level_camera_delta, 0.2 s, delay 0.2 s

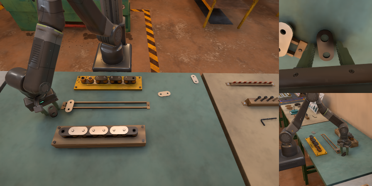R -402 613 336, 0 100 0, -82 0 -58, 45. Base. Camera 626, 4 80 60, 100 -5 0

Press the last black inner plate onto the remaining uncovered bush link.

R500500500500500500478 B500500500
